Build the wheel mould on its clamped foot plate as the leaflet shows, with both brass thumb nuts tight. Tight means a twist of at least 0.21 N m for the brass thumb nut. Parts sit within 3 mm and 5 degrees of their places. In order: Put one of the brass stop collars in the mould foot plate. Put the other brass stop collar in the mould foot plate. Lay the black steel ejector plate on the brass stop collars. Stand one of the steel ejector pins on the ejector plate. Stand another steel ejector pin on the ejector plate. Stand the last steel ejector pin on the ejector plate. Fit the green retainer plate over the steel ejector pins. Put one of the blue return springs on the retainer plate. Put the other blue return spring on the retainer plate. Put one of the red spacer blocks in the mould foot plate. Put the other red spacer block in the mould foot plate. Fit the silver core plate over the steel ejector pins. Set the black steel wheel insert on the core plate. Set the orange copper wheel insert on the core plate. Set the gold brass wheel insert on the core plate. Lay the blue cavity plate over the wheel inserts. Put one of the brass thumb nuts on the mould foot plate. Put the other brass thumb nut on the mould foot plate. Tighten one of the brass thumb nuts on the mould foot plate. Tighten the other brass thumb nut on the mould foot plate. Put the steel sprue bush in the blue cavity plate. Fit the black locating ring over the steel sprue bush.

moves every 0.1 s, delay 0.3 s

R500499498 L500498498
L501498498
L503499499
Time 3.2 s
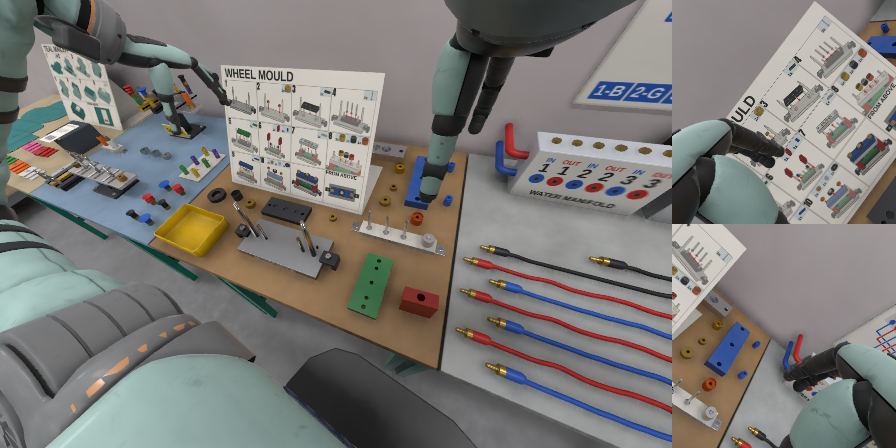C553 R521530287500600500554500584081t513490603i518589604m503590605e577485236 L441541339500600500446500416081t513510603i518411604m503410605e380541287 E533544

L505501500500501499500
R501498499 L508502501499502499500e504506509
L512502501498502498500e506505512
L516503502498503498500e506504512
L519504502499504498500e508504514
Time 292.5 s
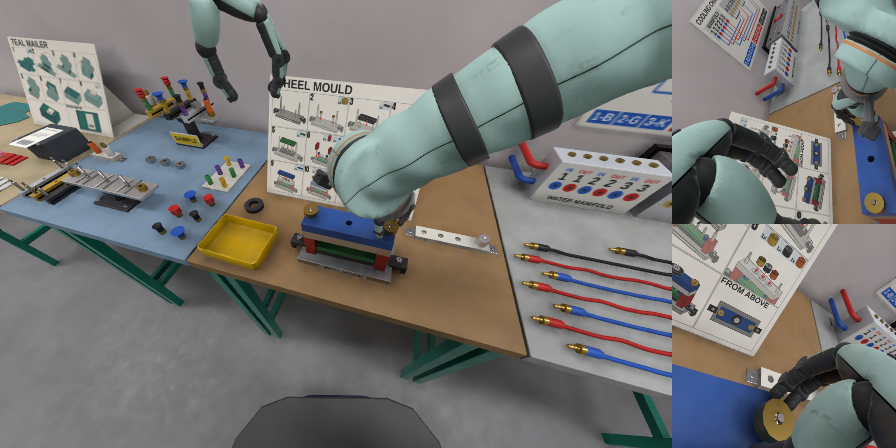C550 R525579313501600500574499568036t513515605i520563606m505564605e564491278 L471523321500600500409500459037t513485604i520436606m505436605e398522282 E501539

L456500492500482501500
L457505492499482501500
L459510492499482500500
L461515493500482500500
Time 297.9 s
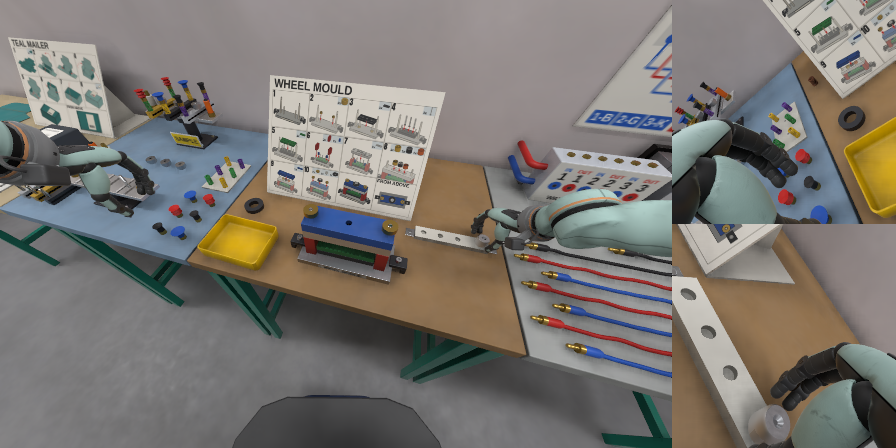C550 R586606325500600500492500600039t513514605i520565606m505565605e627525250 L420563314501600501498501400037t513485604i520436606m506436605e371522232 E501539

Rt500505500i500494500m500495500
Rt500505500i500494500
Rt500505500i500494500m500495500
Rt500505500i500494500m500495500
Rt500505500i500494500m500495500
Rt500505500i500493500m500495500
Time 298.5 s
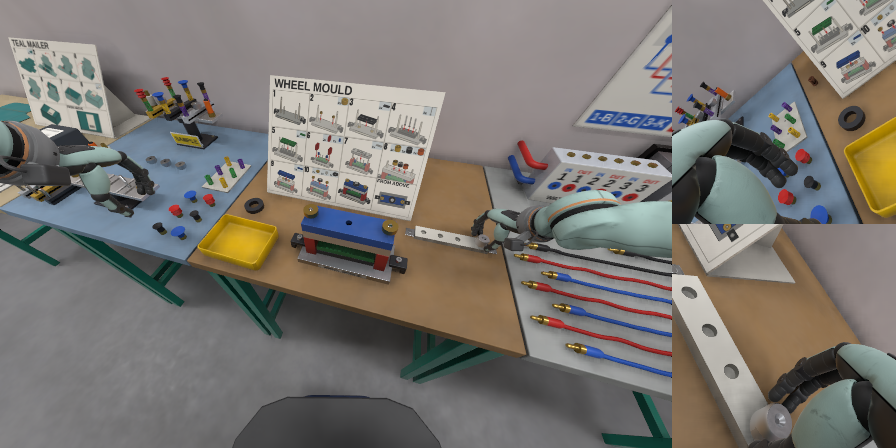C550 R587606325500600500492500600031t513517605i520560606m505561605e628525250 L420563314501600501498501400037t513485604i520436606m506436605e371522232 E501539

Rt500500499i500498500m500495500
Rt500505498i499497498m500498499
Rt501511497i499495498m500497498
R500496499t501514497i499494498m500497498
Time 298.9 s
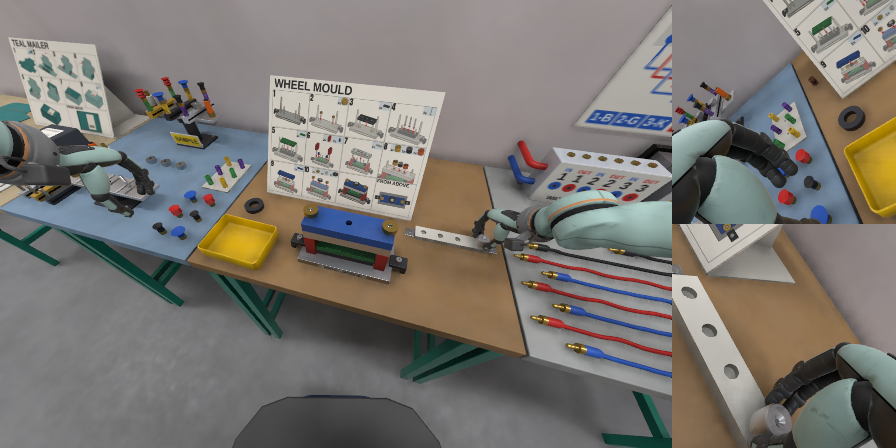C550 R587606325500600500492500600022t513521605i521554606m505556605e628525250 L420563314501600501498501400037t513485604i520436606m506436605e371522232 E501539

R499482499500501500500t501511498i499495499
R497467498
R492459498500501500500t501509498e499488491
R486456498500502500500t501511497i499493498m500495498
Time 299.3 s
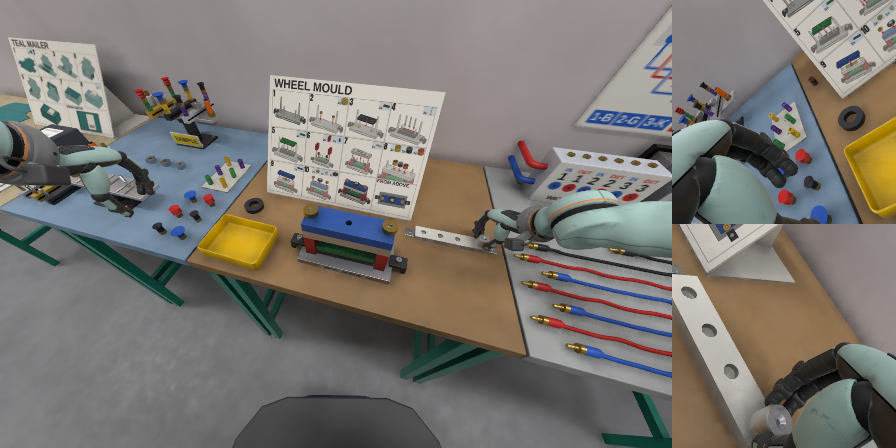C550 R586605325500600500492500600019t513523604i521554605m505556605e628525248 L420563313501600500498501400037t513485604i520436606m506436605e371522232 E501539

R477456497500503500500t501512497m500494498
R469459497500503500500t501513497
R461466497499502500500
R456472496499502500500i498493498
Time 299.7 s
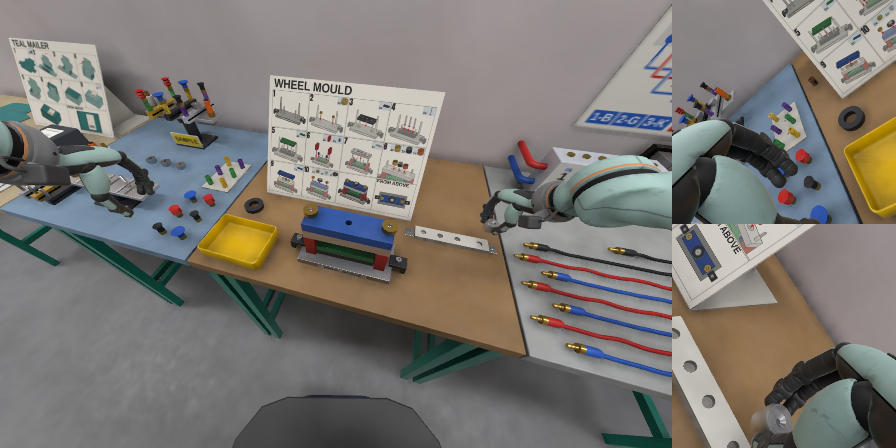C550 R583589325500600500494500600020t513523604i520554606m505556605e627521245 L420563314501600501498501400037t513485604i520436606m506436605e371522232 E501539

R452478495500503500500e475475528
R450483495500503500500
R448487495500502500500
R448490495500502500500
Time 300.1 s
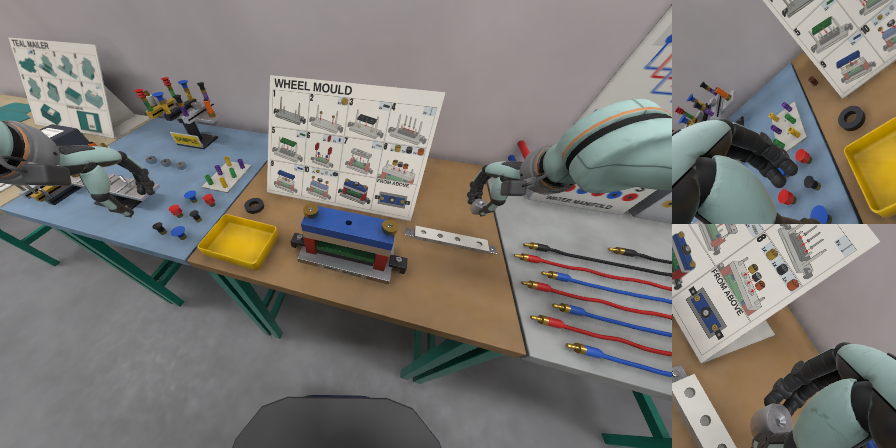C550 R564573323500600500499500600019t513523605i520554606m505556605e619511255 L420563314500600500498500400037t513485604i520436606m506436605e371522232 E501539

R448492495500503500500
R448494494
R448496494500502501500
R449498495501503501500e447484519
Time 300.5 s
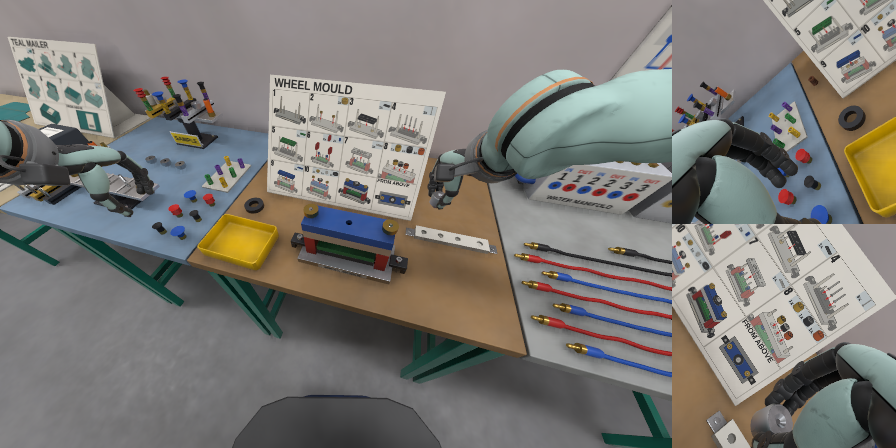C550 R544569322501600500503500600019t513523605i520554606m505556605e607503265 L420563313500600500498501400037t513485604i520436606m506436605e371522232 E501539

R452503495
R458509495500502501500
R472515496
R487517498500501501500
